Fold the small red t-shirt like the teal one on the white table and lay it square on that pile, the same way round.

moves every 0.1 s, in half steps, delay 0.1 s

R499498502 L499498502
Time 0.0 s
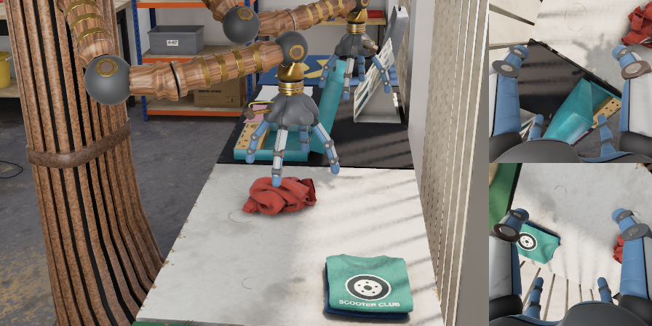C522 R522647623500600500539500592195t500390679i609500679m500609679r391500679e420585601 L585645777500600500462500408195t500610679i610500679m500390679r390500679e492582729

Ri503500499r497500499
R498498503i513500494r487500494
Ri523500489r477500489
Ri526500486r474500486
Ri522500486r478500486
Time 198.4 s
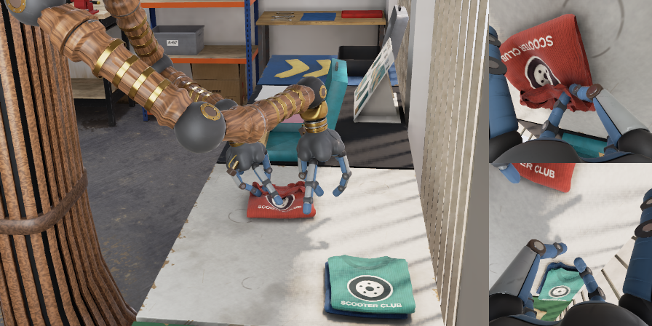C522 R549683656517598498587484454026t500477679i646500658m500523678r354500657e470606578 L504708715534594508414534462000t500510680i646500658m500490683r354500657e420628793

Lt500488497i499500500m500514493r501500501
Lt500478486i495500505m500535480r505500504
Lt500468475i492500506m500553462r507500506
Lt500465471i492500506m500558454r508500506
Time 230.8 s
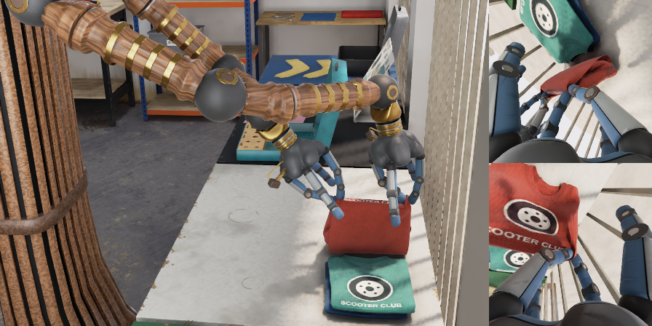C522 R593672619526597497587475458000t500493678i616500677m501512682r384500677e481588577 L549672624563577489423563498000t500508680i616500677m500489681r384500677e480618733

R493490474 L493490474
R492488468 L491488467
R490486464e496494481 L490486464
R491484463e497490479 L492484466
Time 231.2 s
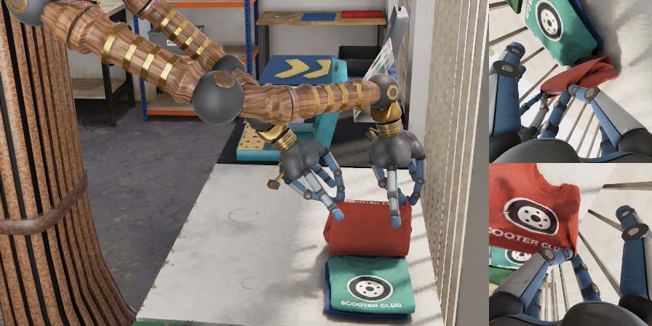C522 R592670613526597497587475458000t500493678i616500677m501512682r384500677e479588571 L548670618563577489422563498000t500508680i616500677m500489681r384500677e482617727

R493484464 L492486466
R492488466 L492488466e512486467
R492494466 L492492466e511484466
R492500466 L492498466501502498500e506488466
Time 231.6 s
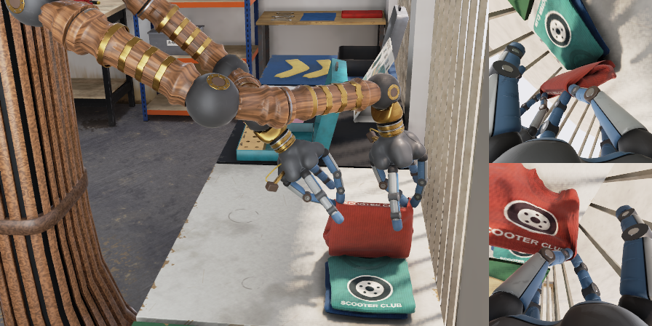C522 R591668605526597497587475458000t500493678i616500677m501512682r384500677e477588565 L547668610563577489423563498000t500508680i616500677m500489681r384500677e484614720

R490502464 L492502466e503490463
R490502464 L490502464e503492463
R491500463 L491502463500502500500e501490462
R492502466 L490504464e501490462
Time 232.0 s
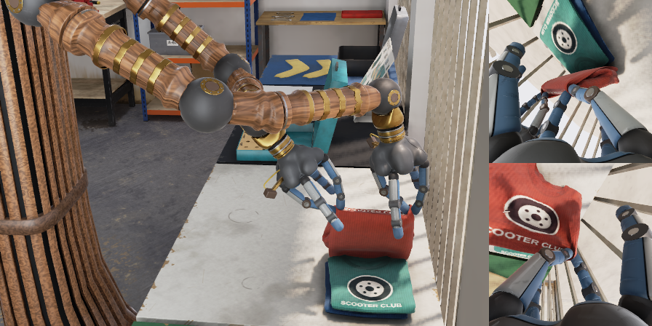C522 R590668597526597497587475458000t500493678i616500677m501512682r384500677e474589560 L546669602563577489423564499000t500508680i616500677m500489681r384500677e485612712

R492508468 L491508467
R491516470 L493516471
R493520471 L493518474
R493520474 L492520476
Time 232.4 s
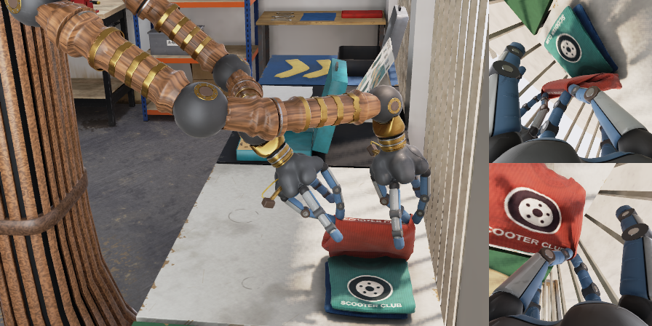C522 R588671589526597497587475458000t500493678i616500677m501512682r384500677e471590558 L545672594563577489423564500000t500508680i616500677m500489681r384500677e484612704

R495516479 L492516480
R495510487 L493512486
R496504495
hold
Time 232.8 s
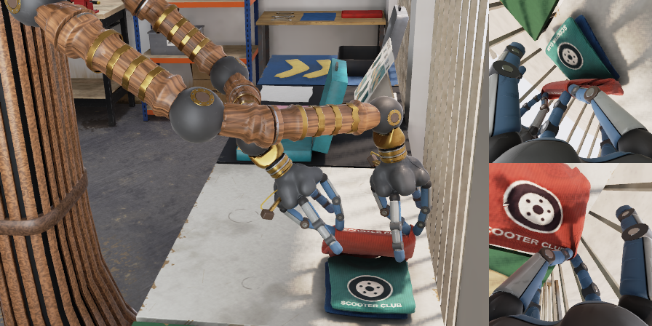C522 R588675585526597497587475458000t500493678i616500677m501512682r384500677e470592557 L544676590563577489423564500000t500508680i616500677m500489681r384500677e482612701

hold
hold
hold
L497498501
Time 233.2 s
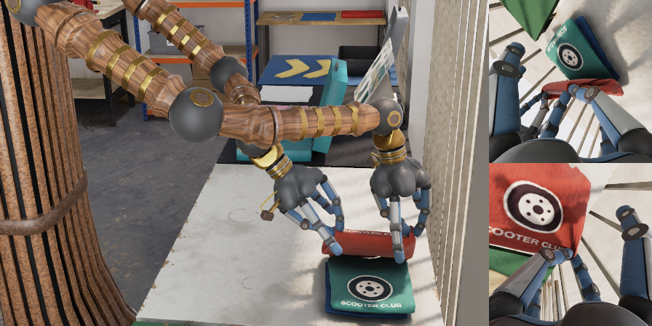C522 R588675585526597497587475458000t500493678i616500677m501512682r384500677e470592557 L544675590563577488423564500000t500508680i616500677m500489681r384500677e482612701

hold
hold
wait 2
R497502498 L497502498
R495508489 L496508492
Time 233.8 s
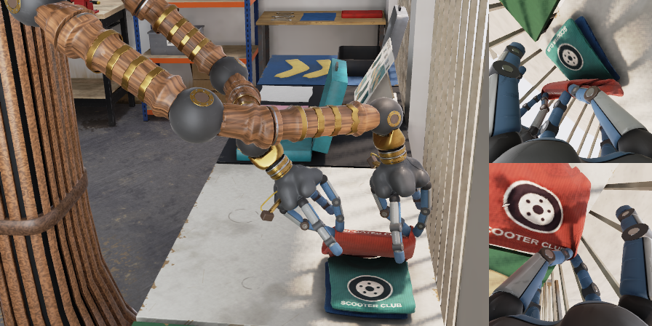C522 R588676584526597497587475458000t500493678i616500677m501512682r384500677e470592557 L544676589563577488423564500000t500508680i616500677m500489681r384500677e482612700

R495514482 L496514485501502498500
R495518479 L496518481
R493520478 L493520478e494492469
R494520477 L492520480499500497500e494492469
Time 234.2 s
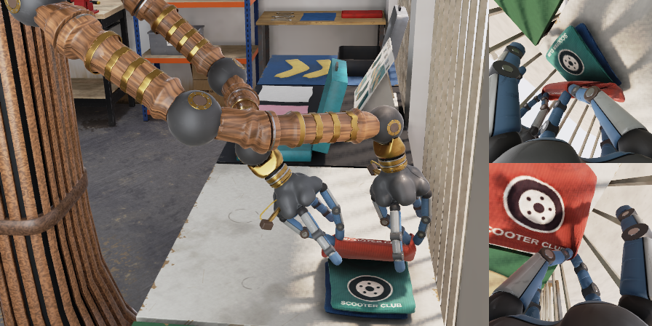C522 R587681579526597497587475458000t500493678i616500677m501512682r384500677e469593556 L543681584564576489423564501000t500508680i616500677m500489681r384500677e481611695

R494518477 L495520479499502497500
R493518478e504498505 L495520479
R493520478 L493518478
R494520477 L492520480
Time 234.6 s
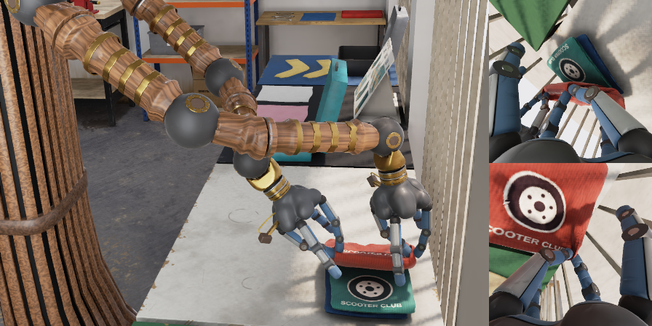C522 R586685574526597497587475458000t500493678i616500677m501512682r384500677e468594556 L543685580564576488424565501000t500508680i616500677m500489681r384500677e479610689

R493522478 L493522481
R493522481 L493522481
R492522483 L495520479
R493522481 L493520481
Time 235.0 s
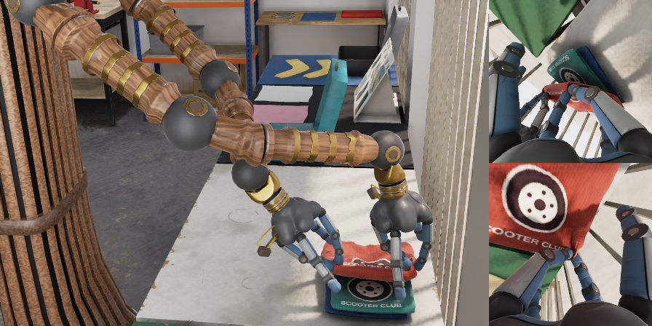C522 R585690569526597497587476458000t500493678i616500677m501512682r384500677e467596556 L542691575564576488424565501000t500508680i616500677m500489681r384500677e476610682

R495520479 L492522480
R495520479 L492522480
R492522480 L493522481
R492522480 L493522481499502497500
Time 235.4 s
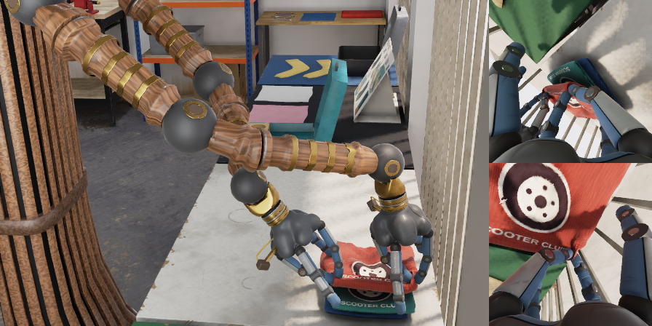C522 R585696564526597497587476458000t500493678i616500677m501512682r384500677e466597557 L541696570564576488424565501000t500508680i616500677m500489681r384500677e472608674

R493522481 L493522481
R495522482 L492522483499500497500
R495518487 L495518487
R494512491 L496510492
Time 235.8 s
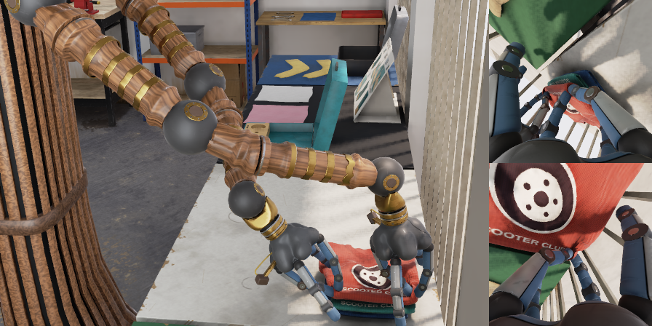C522 R584701560526597497587476458000t500493678i616500677m501512682r384500677e467598559 L541702566566574489425566502000t500508680i616500677m500489681r384499677e466607666

L495502497
R497500501
hold
R497498501
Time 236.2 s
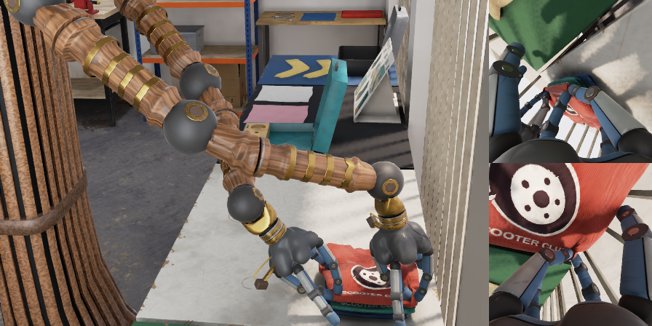C522 R584702559526597497587475458000t500493678i616500677m501512682r384500677e467599559 L540702565566574489425566502000t500508680i616500677m500489681r382498676e465606664

hold
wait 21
R494502501 L496504502
R493508500 L494508501
L494506501
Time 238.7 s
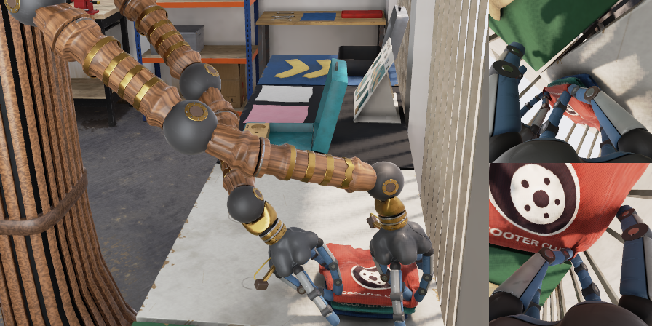C522 R584702559526597497587475458000t500493678i616500677m501512682r384500677e467599559 L540703565566574489425567502000t500508680i616500677m500489681r382497676e464606663

hold
hold
Lt500466474
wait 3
Rt500524482i504500498m499458465r495500498 Lt500473479i504500498m500541467r498503499
Rt500505493i516500491m499481483r484500491 Lt500493491i516500491m500517485r486503492
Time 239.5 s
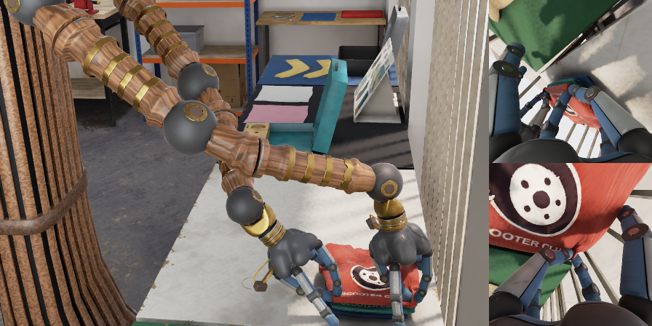C522 R584702559526596497587475458000t500494678i616500677m501512682r384500677e467599560 L540703565566574489426567502000t500508680i616500677m500489681r381497675e464606663

Rt500486500i522500486m499506495r473500483 Lt500515500i517500490m500493496r480503488
Rt500481502i518500489m499513498 Lt500517500i524500483m500486499r478503486
Rt500479504i515500489m499515500r483500488 Lt500518501i517500487m501483501r479503484
Rt500481505i510500493 Lt500509500i513500490m500488503r484502486
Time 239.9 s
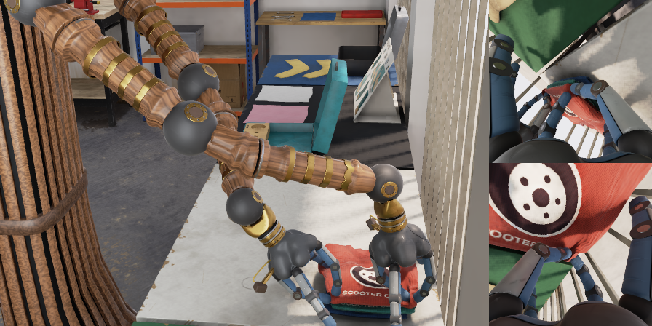C522 R584703559526597497587475458014t500485675i637500665m500518677r359500662e467599559 L540704564566574488425566502019t500521679i637500664m500482677r361499663e464607663

Rt500483505i508500494m500504501 Lt500502500i505500496m500496501r493501494
Rt500485506 Lt500498500i503500498r500499500
Rt500486506m500499500 Lr503499503
Rt500486506
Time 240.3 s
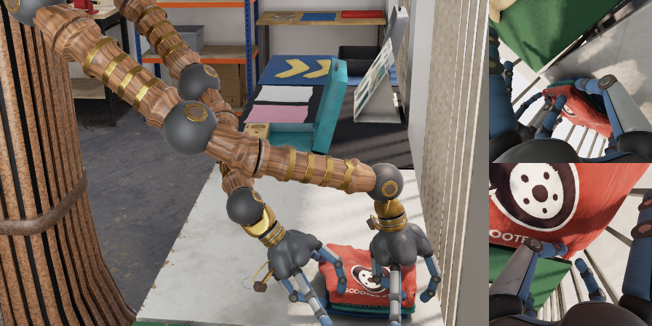C522 R584702558526596497587475458029t500477676i645500658m500526679r354500657e467599559 L540704564566574488425566502031t500526679i646500657m500475679r352500655e464607663

Rt500486507 Lr502500502
hold
Rt500486507
Rt500486507
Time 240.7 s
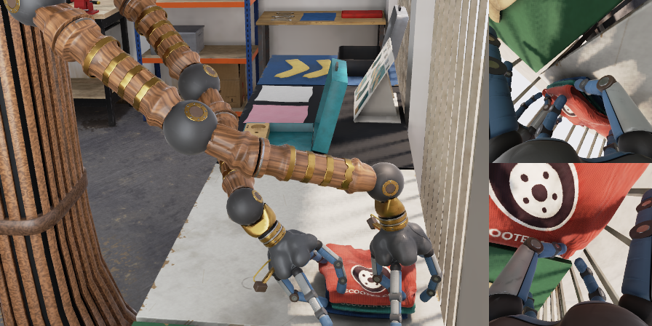C522 R584702558526596497587475458029t500476678i645500659m500525679r354500657e467599559 L540704564566574488425566501030t500525679i646500657m500475679r354500658e464607663

hold
Rt500485507
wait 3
L499496504
hold
hold
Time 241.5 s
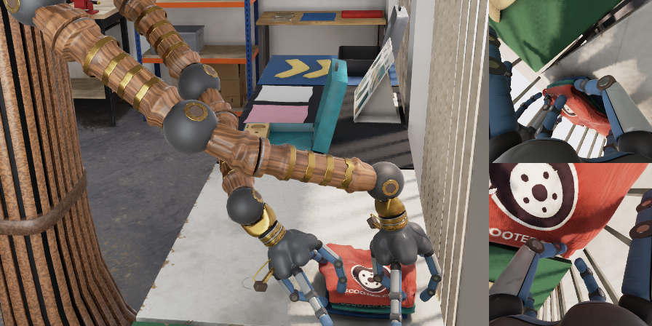C522 R584702558526597497587475458029t500476678i645500659m500525679r354500657e467599559 L540703565566574488425566501030t500525679i646500657m500475679r354500658e464607664

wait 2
R494500506 L497488505
R494490506 L494478506
R497478505t500487505i502500498 L492470504
R498468506t500491503e507484490 L491462503e520494513
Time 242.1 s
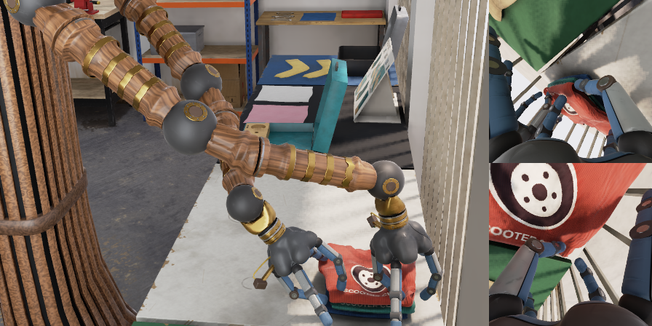C522 R584700558526597497587475458036t500470681i645500659m500525679r354500657e466598558 L539701565566574488425566502030t500525679i646500657m500475679r354500658e467608667

R499460504t500497501 L489458505e523490513
R500456500t500504498 L492458504
R501464503t500510496 L492466504
R499474502t500510496 L493476503
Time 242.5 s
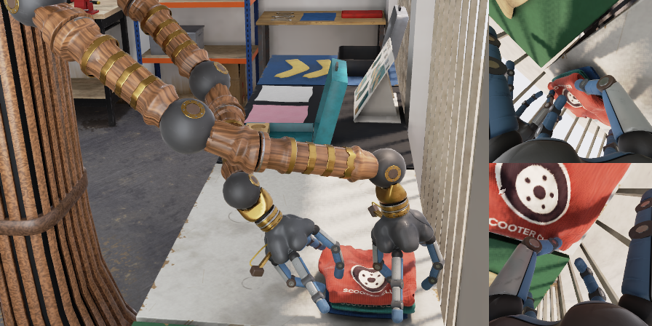C522 R585692559526596496587475458040t500466682i644500659m500525679r354500657e466595553 L538692565566574488425566501030t500525679i646500657m500475679r354500658e471607672

Rt500507497 L495488504
hold
hold
Rt500501500
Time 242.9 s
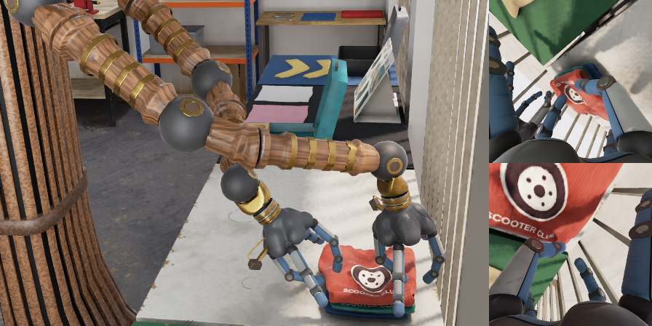C522 R585690559526597497587475458031t500474679i644500659m500525679r354500657e466595553 L537690565566574488425566501030t500525679i646500657m500475679r354500658e472607672

R496496502
hold
R496492507t500494500m500506500 L497494505t500506500m500494500
R494484513502500501500t500488500m500512500 L492490509t500512500m500488500
R494474520502500504500t500483500m500516500 L487484515502502501500t500516500m500484500
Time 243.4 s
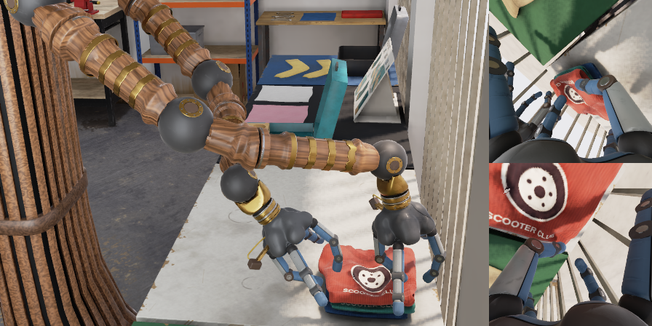C522 R585689559525597497587476457040t500470679i644500659m500530678r354500657e465595552 L537690566566574488425566501040t500530679i646500657m500471678r354500658e472607673

R493466529502500504500t500482500m500518500 L481478521504502505500t500518500m500482500
R490460532504500505500t500482500m500519500 L480474523504502505500t500518500m500481500
R490458532504500505500t500483500m500519501 L477474523504502505500t500518500m500481500
R492458530504498505500t500483500m500519500 L477476523505502503500t500518500m500481500
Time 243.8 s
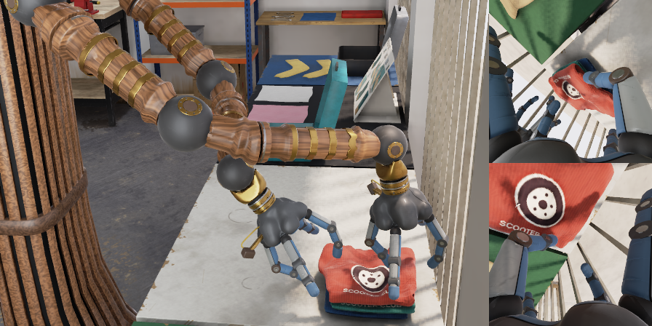C522 R583681566522597499588480457084t500447679i644500659m500551679r354500657e465593551 L532685570563577489423564505084t500553679i646500657m500449678r354500658e475609680

R490460532504498505500t500483500m500519500 L478476522505502503500t500517500m500481500
R488462533504500505500m500513500 L477478523504502505500
R483468539504500505500e511486502 L480484530506502506500e513498521
R481472543504500505500 L479488534506502506500e513500523
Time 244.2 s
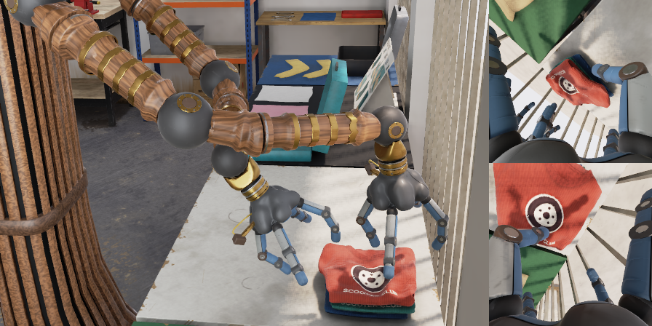C522 R581674573519598502589484457118t500431679i644500659m500569679r354500657e466591549 L528681575560580490421561509118t500569679i646500657m500431679r354500658e477610685

R480474540503500507500 L479488534504502505500
R480474540504498505500 L479490534504504505500
R481472543504498505500 L480490533504504505500
R479474542504500505500 L479490532504502505500
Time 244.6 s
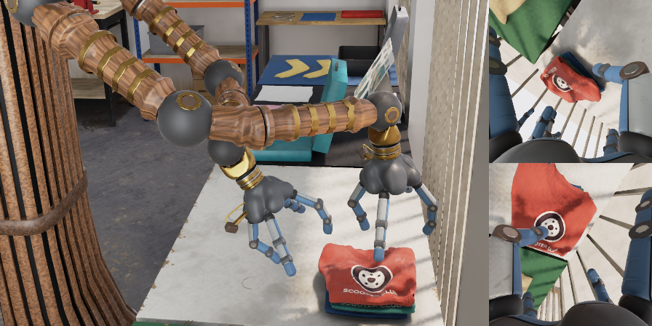C522 R577668581515599505589488457119t500431679i644500659m500569679r354500657e466591549 L523679582556582490419557512119t500569679i646500657m500430678r354500658e479612693

R482474541504500505500 L478490533507502504500
R482474541504500505500 L478490533507504504500
R482474541504498505500 L480490533504504505500e507500522
R482474541504500505500 L480490533504502505500
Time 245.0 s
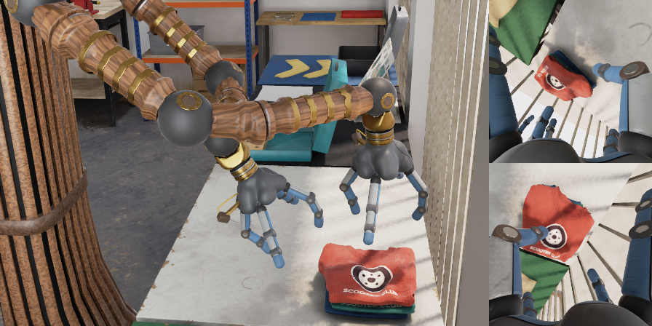C522 R573663590512599507590492457119t500431679i644500659m500569679r354500657e466590549 L519677589553584492417554517119t500569679i646500657m500430678r354500658e480614699

R481472543504500505500 L479488534506502506500
R483476537502500504500e512492508 L480490530504502505500
R485482529502498504500e513490506 L485492522502502504500
R490488518 L490496515
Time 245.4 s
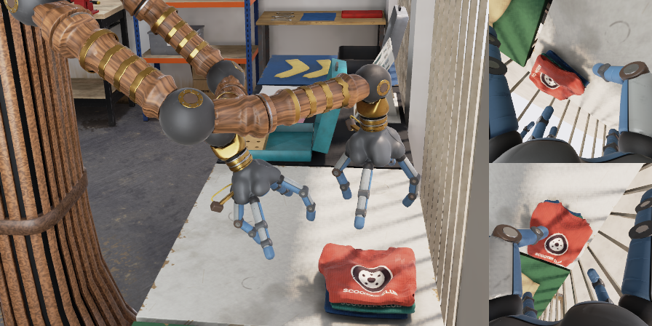C522 R569658597509599509590496457119t500431679i644500659m500569679r354500657e467589550 L515675594550586493416550520119t500569679i646500657m500430678r354500658e480615704

R496494509 L496498507502500501500
hold
L499498502
hold
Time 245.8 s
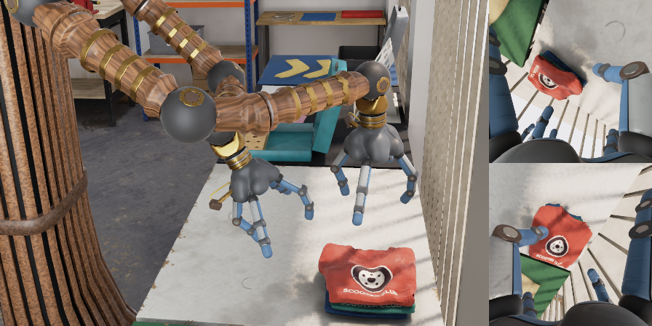C522 R569658598508599510590497457119t500431679i644500659m500569679r354500657e467589550 L515675595550587493416550520119t500569679i646500657m500430678r354500658e480615704

hold
L498498503
R497496505
hold
R498498503
hold
